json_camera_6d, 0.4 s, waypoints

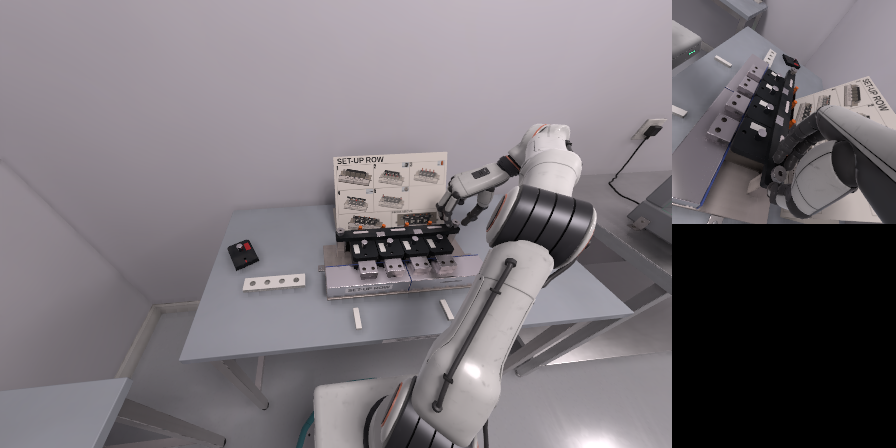R 397 -12 759, 1 74 67, -99 -6 8, 30, tips 21 41 177, 33 92 178, 9 92 178, -14 57 94, -31 55 85. Base. Head -6 42. Camera 1457, 0 -74 -67
{"arm": {"position": [0.397, -0.012, 0.759], "rotation": [-0.103, 0.671, -0.734, -0.995, -0.064, 0.082], "gripper": 0.030, "thumb": [0.021, 0.041, 0.177], "index": [0.033, 0.092, 0.178], "middle": [0.009, 0.092, 0.178], "ring": [-0.014, 0.057, 0.094], "little": [-0.031, 0.055, 0.085]}, "base": [0.000, 0.000, 0.000], "head": [-0.104, 0.733]}

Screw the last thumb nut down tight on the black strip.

{"arm": {"position": [0.397, -0.010, 0.759], "rotation": [-0.106, 0.666, -0.738, -0.994, -0.067, 0.083], "gripper": 0.019, "thumb": [0.021, 0.046, 0.177], "index": [0.033, 0.086, 0.178], "middle": [0.009, 0.087, 0.178], "ring": [-0.014, 0.058, 0.093], "little": [-0.030, 0.055, 0.085]}, "base": [0.000, 0.000, 0.000], "head": [-0.104, 0.733]}
